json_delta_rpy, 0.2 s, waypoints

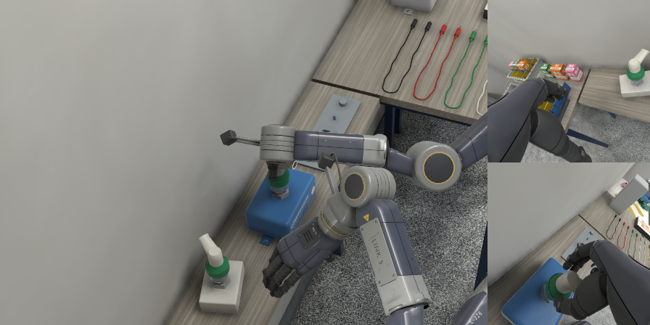R 632 -36 164, 12 1 -99, 12 -99 0, 44, tips 15 17 124, 23 76 125, 6 76 125, -10 40 65, -21 39 59. L 481 271 275, 7 -4 -100, -77 -63 -3, 96, tips 15 12 123, 21 -106 124, 4 -106 125, -13 -107 122, -28 -104 102. Base. Camera 185 1020 1497, 29 -59 -75, -94 -33 -11

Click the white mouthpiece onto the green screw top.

{"right": {"position": {"x": -1.5, "y": 0.4, "z": 13.3}, "thumb": {"thumb_x": 0.1, "thumb_y": 0.1, "thumb_z": 0.0}, "middle": {"middle_x": 0.0, "middle_y": -0.1, "middle_z": 0.0}, "ring": {"ring_x": 0.0, "ring_y": 0.0, "ring_z": 1.2}, "little": {"little_x": 0.7, "little_y": -0.3, "little_z": 0.2}}, "left": {"position": {"x": 0.0, "y": -0.1, "z": -0.1}, "rotation": {"roll": 0.0, "pitch": -0.1, "yaw": 0.0}}}
